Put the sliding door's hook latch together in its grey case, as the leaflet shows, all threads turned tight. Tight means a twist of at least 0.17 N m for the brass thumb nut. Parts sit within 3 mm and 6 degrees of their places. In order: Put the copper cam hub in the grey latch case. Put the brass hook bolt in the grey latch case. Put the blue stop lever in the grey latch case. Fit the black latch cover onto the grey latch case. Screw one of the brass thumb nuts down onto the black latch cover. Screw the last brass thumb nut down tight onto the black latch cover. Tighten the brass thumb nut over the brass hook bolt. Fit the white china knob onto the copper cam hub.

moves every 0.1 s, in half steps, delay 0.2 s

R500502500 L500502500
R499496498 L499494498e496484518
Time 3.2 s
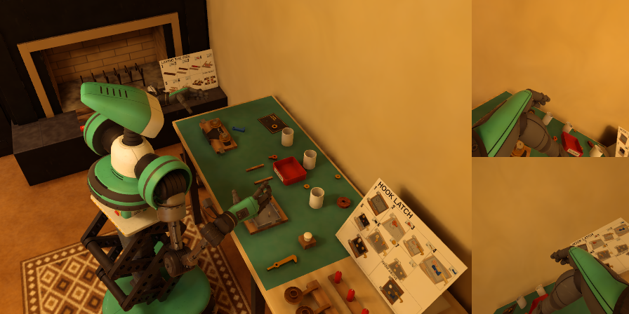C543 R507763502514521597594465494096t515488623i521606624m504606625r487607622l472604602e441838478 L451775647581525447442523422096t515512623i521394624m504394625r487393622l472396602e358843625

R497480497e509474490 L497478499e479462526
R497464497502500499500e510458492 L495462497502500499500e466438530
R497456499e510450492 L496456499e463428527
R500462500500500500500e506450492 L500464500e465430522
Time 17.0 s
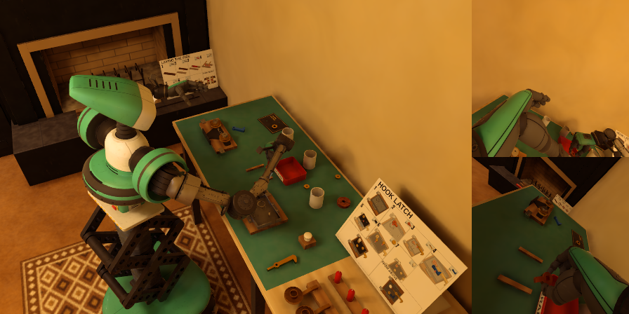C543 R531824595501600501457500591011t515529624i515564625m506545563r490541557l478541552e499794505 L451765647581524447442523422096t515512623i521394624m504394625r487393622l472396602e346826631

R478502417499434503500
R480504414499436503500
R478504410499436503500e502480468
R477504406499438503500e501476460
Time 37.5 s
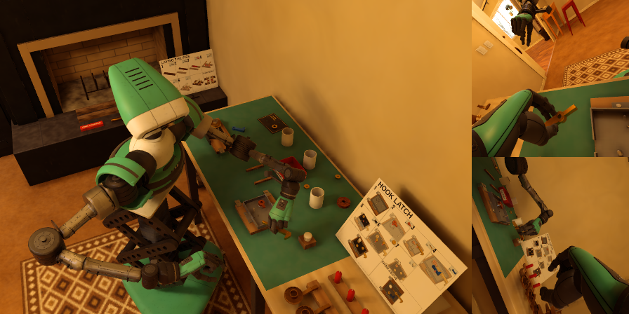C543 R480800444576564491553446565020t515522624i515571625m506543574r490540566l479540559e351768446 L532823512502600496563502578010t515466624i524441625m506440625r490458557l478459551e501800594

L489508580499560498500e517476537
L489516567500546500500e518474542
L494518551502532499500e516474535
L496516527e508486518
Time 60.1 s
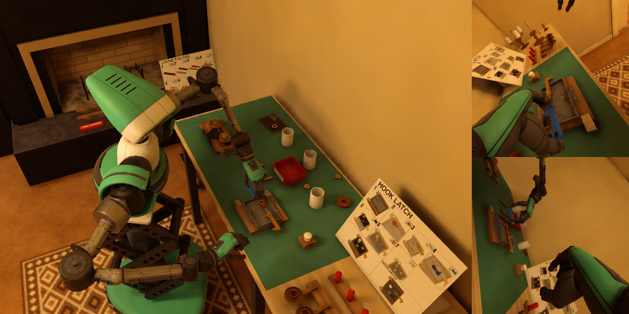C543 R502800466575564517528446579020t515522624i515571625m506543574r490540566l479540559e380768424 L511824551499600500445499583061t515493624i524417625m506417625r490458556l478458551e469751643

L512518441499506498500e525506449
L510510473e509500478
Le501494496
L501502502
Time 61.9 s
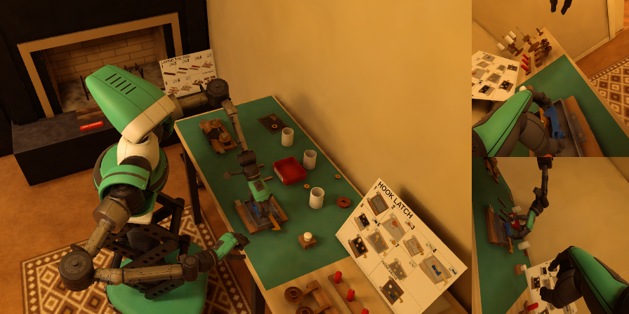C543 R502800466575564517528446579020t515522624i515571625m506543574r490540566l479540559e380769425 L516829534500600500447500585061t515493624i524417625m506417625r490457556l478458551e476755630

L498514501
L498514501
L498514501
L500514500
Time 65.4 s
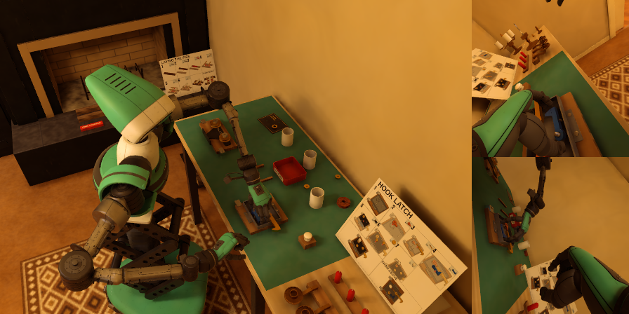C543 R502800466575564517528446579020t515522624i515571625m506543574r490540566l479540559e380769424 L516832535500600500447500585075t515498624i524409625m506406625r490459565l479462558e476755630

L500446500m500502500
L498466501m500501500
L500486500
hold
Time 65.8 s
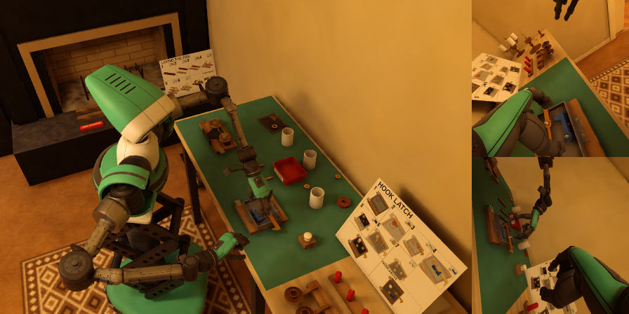C543 R502800466575564517528446579020t515522624i515571625m506543574r490540566l479540559e380769424 L516821534500600500447500585074t515498624i524409625m506409625r490460566l479461559e475751632

hold
hold
hold
hold
L498502501 B500500499
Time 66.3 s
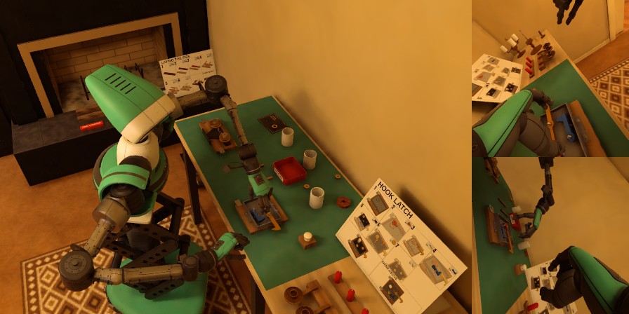C543 R502800466575564517528446579020t515522624i515571625m506543574r490540566l479540559e380769424 L516820535500600500447500585073t515498624i524409625m506409625r490460566l479461559e475751632

L497502505 B501501497
L498502507500498500500 B502501494
L498502511500496500500 B502502492
L496504514500494500500 B503502489
L495502516500494500500 B503503487
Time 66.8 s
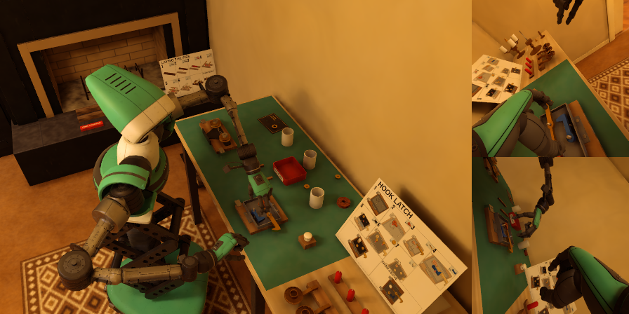C543 R501800465575564516529446579020t515522624i515571625m506543574r490540566l479540559e379769425 L516820534500600500447500585073t515498624i524409625m506409625r490460566l479461559e476751632

L494502519500494500500 B504504484
L495502523500494500500 B504504483
L492502526500492500500 B505505481
L492502528500492500500e486482522 B506505479
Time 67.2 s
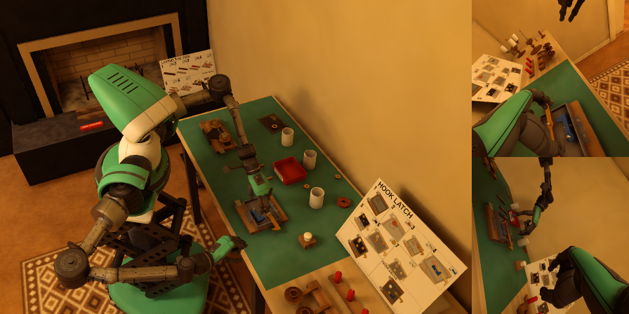C543 R499800462575564513532446578020t515522624i515571625m506543574r490540566l479540559e376769426 L516820534500600500447500585073t515498624i524409625m506409625r490460566l479461559e478751633

L492502528500492500500e485482524 B506505477
L493504530500490500500 B506505476
L491502528500490500500 B506505476
L489502529500490500500 B507506475
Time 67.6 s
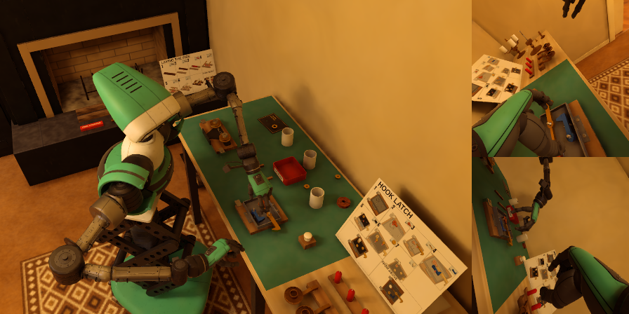C543 R496800458576564509537446576020t515522624i515571625m506543574r490540566l479540559e372769430 L516820535500600500447500585073t515498624i524409625m506409625r490460566l479461559e483749634

L490502533500490500500 B507506474
L492504532500490500500 B507506474
L491504530500490500500 B507505475
L491502528502490499500 B506505476
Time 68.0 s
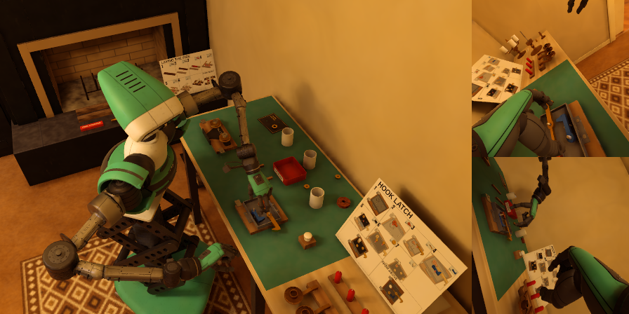C543 R492800452577564503543446573020t515522624i515571625m506543574r490540566l479540559e364769435 L516820535500600499447501585073t515498624i524409625m506409625r490460566l479461559e491749636

L491502528503490501500 B506505476
L492502528500492500500 B506505477
L492502526500492500500 B506505479
L493504523500492500500 B505505481
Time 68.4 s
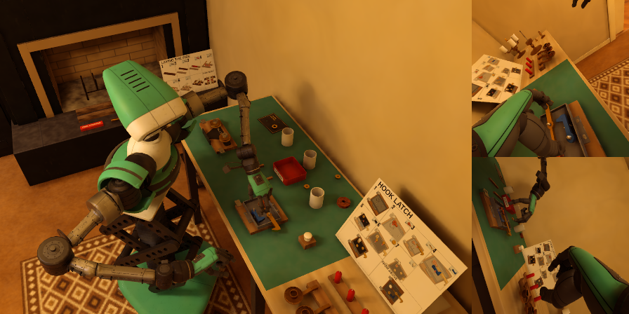C543 R488800448577564498547446570020t515522624i515571625m506543574r490540566l479540559e361769438 L515820534500600500447500585073t515498624i524409625m506409625r490460566l479461559e495750637

L494502521500494500500 B504504483
L494502519500494500500 B504504484
L495502516 B503503487
L494504513503496501500 B503503489
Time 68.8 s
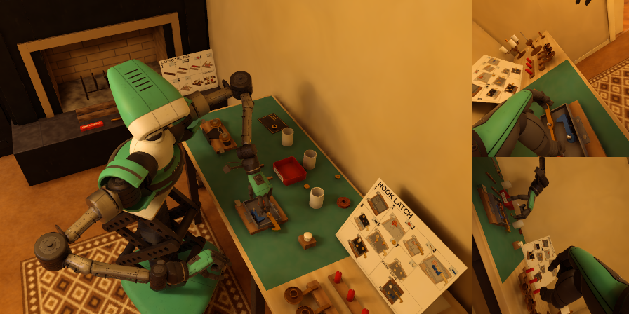C543 R485800445576564494551446567020t515522624i515571625m506543574r490540566l479540559e356769442 L516820534500600499447501585073t515498624i524409625m506409625r490460566l479461559e501751638

L497504509501496502500 B502502492
L497502505 B502501494
hold
L498502501
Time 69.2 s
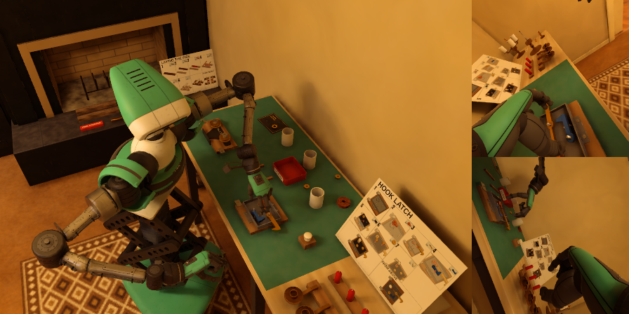C543 R483800444576564492552446566020t515522624i515571625m506543574r490540566l479540559e354769444 L516820534500600500447500585073t515498624i524409625m506409625r490460566l479461559e503751637

hold
hold
hold
L503494522t500496500i500504500m500503500
L508486550t500490500i500509500m500509500
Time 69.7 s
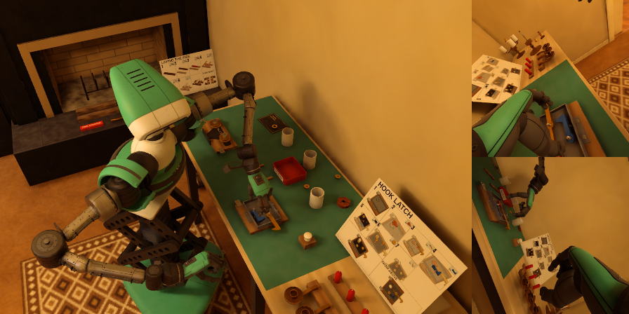C543 R483800443576564492553446566020t515522624i515571625m506543574r490540566l479540559e354769444 L515820534499600500448500585073t515498624i524409625m506409625r490460566l479461559e503751638

L515486588t500487500i500512500m500512500
L517492614t500488500i500512500m500512500
L520496628500502500500t500498500i500501500m500501500
L521500632t500492499i500504499m500503499r500500498l500499499
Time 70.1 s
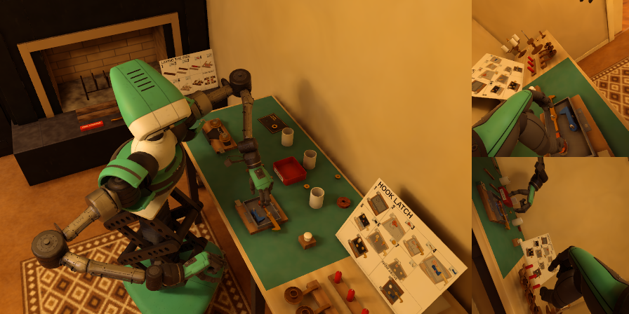C543 R483800443576564492553446566020t515522624i515571625m506543574r490540566l479540559e354769444 L518817546500600500448500585053t515487624i524419625m506418625r490460566l479461559e493755653

L523502631t500498500i500502500m500503500r500500501l500500501
L523502631500502500500t500497500m500503500r499500500l500500501
L524502633t501491499i500507500m500507499r500500498l500500499e387558546
L522504636t500499500i500501500m500501500r500499500l501500500e398556530
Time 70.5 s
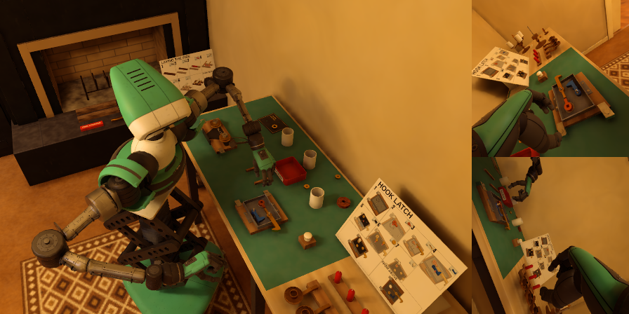C543 R483800443576564492553446566020t515522624i515571625m506543574r490540566l479540559e354769444 L522817573500600499448501586042t515481624i524424625m506423625r490460566l479461559e470766671

L524502633503502501500t500502500i500499500r500500501e413550519
L524504633503504501500l500500501e429542509
L526502635
L524502635
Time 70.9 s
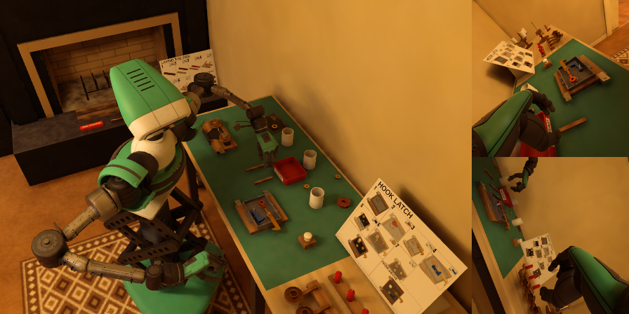C543 R483800443576564492553446566020t515522624i515571625m506543574r490540566l479540559e354769444 L526817599500600499450500586039t515480624i524426625m506425625r490460566l479461559e451777676

L522502636502502499500
L524502635e480516498
L524502635502502499500e495512497
L524502635e508500499
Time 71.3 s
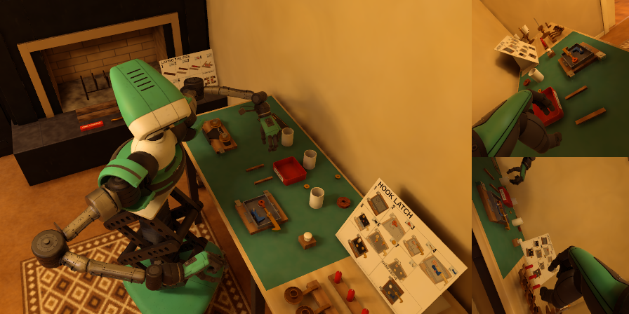C543 R483800443576564492553446566020t515522624i515571625m506543574r490540566l479540559e354769444 L531817626500600499451501587042t515482624i524425625m506425625r490460566l478461559e443781676

L524502635503502501500e519494500
L524504635
L526512633502502499500
L525524631502502499500
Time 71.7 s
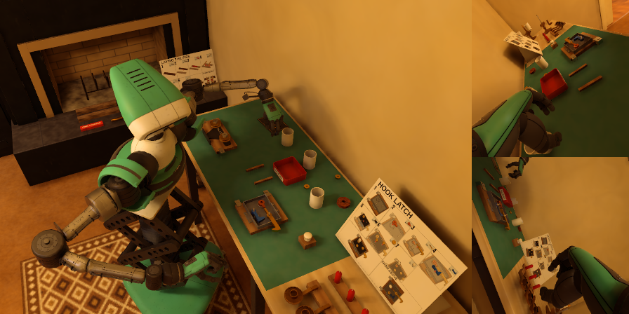C543 R483800443576564492553446566020t515522624i515571625m506543574r490540566l479540559e354769444 L535817653500600499452501588042t515482624i524425625m506425625r490460566l478461559e445781676

L521546618
L519564599
L513570570
L509558539e530492494
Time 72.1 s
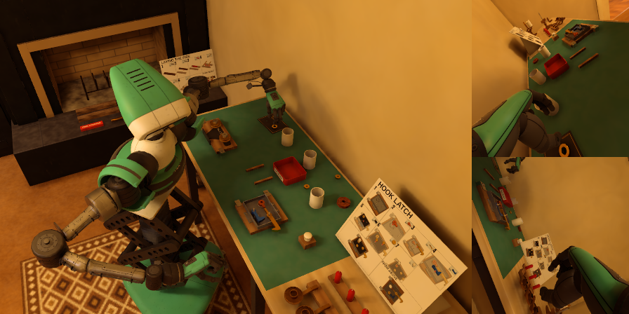C543 R483800443576564492553446566020t515522624i515571625m506543574r490540566l479540559e354769444 L539821676500600499453501588042t515482624i524425625m506425625r490460566l478461559e451777676

L505536515e516502497
hold
hold
L500502500
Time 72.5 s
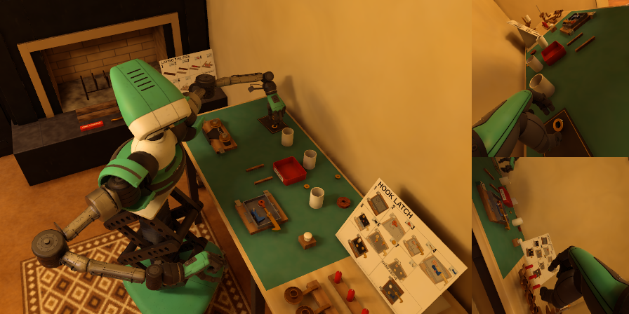C543 R483800443576564492553446566020t515522624i515571625m506543574r490540566l479540559e354769444 L541833685500600499453501589042t515482624i524425625m506425625r490460566l478461559e458776675

hold
hold
hold
L502504499
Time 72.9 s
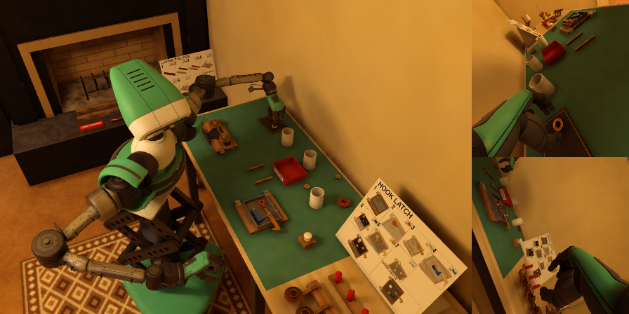C543 R483800443576564492553446566020t515522624i515571625m506543574r490540566l479540559e354769444 L540833685500600500453500588042t515482624i524425625m506425625r490460566l478461559e458776675

L506508498
L508512499500498500500
L508514499
L506514500500498500500
L504514499
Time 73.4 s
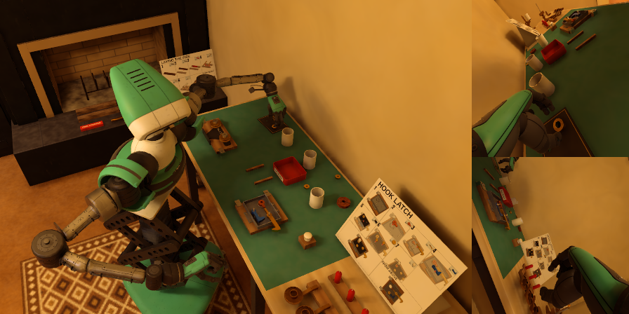C543 R483800443576564492553446566020t515522624i515571625m506543574r490540566l479540559e354769444 L541834685500600500453500588042t515482624i524425625m506425625r490460566l478461559e459775675

L502514499
L503514501
L503514501
L503514501
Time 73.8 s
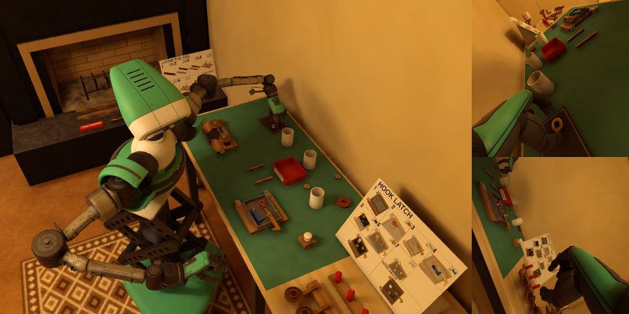C543 R483800443576564492553446566020t515522624i515571625m506543574r490540566l479540559e354769444 L542836685500600500452500588042t515482624i524425625m506425625r490460566l478461559e460775674

L500514500
L500516500e503492501
L501516502e504488501
L503516501e504488499
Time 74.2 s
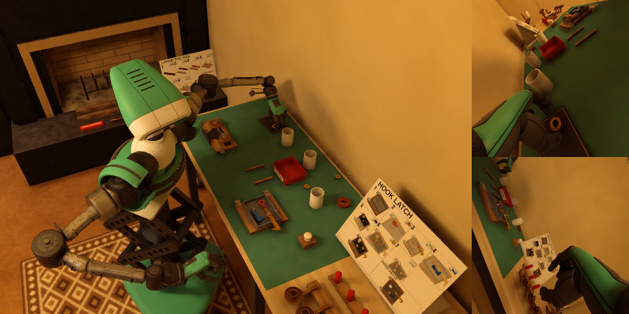C543 R483800443576564492553446566020t515522624i515571625m506543574r490540566l479540559e354769444 L542839685500600500452500588042t515482624i524425625m506425625r490460566l478461559e460774674

L503514501e502492499
L503514501e499494498
L501516502e504494499
L502514499e502492499
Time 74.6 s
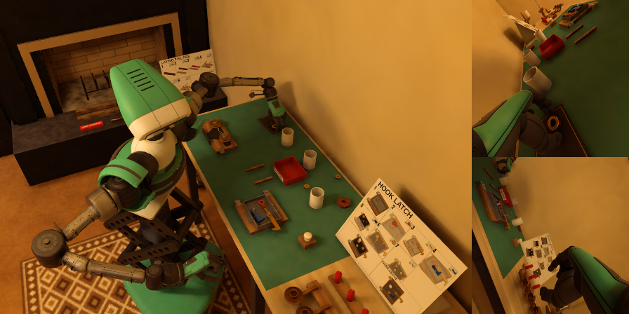C543 R483800443576564492553446566020t515522624i515571625m506543574r490540566l479540559e354769444 L542841685500600500452500588042t515482624i524425625m506425625r490460566l478461559e462773674

L501504502e494500500
hold
hold
hold
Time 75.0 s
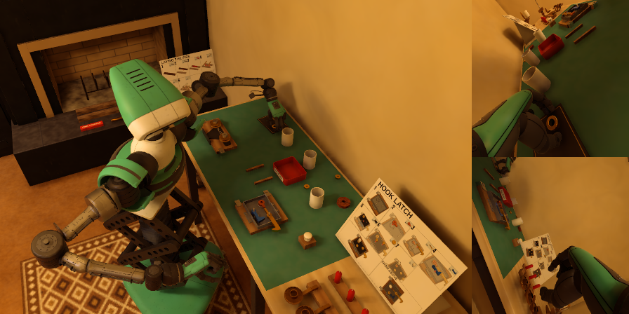C543 R483800443576564492553446566020t515522624i515571625m506543574r490540566l479540559e354769444 L542841685500600500452500588042t515482624i524425625m506425625r490460566l478461559e462773674

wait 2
L504504499t500498500i500502500m500502500
Lt500495500i500504500m500504500
L504504501i500504500m500504500
Lt500496500i500504500m500504500
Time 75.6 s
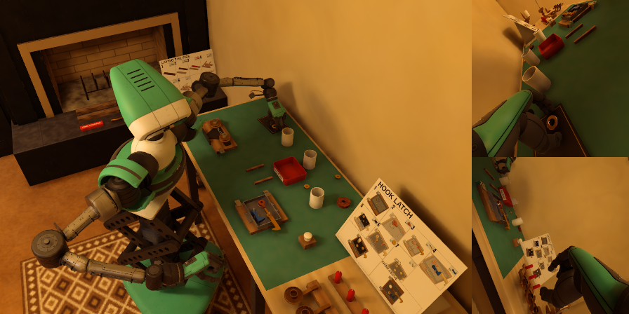C543 R483800443576564492553446566020t515522624i515571625m506543574r490540566l479540559e354769444 L542841685500600500452500588040t515481624i524426625m506426625r490460566l478461559e462773674

Lt500497500i500505500m500504500
Lt500497500m500504500
Lt500497500i500505500m500504500
Lt500499500i500505500m500504500
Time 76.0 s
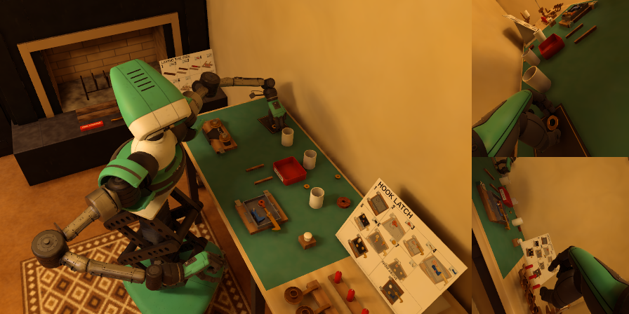C543 R483800443576564492553446566020t515522624i515571625m506543574r490540566l479540559e354769444 L542841685500600500452500588031t515477624i524431625m506431625r490460566l478461559e462772674

L502506499t500501500i500505500m500504500
L502508499i500505500m500504500
L503510501t500501500i500505500m500504500
Li500505500m500504500
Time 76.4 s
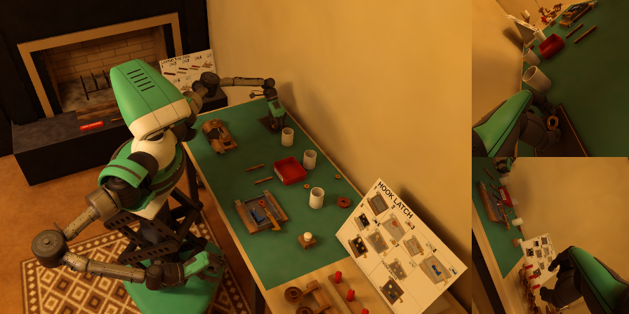C543 R483800443576564492553446566020t515522624i515571625m506543574r490540566l479540559e354769444 L542841685500600500452500588026t515476624i524436625m506435625r490460566l478461559e462772674

Li500505500m500505500
L501508504i500506500m500505500
L499498504t500497500i500502500m500500499
L499488504t501485497i499506497m500504497r500500498l501500499
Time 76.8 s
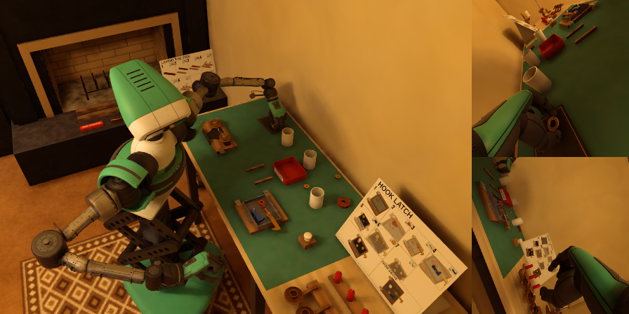C543 R483800443576564492553446566020t515522624i515571625m506543574r490540566l479540559e354769444 L542841684500600500452501588024t515479624i524440626m506440625r490460566l478461559e463772674

L501474502t502473493i497511495m499509495r500500497l501500497
L502464499500504500500t502471491i497513494m499512494
L502450499500512500500t501485495i499506498m500508497r500500497
L501436497500522500500t501493498i499506499m500505499r500500497l501499497
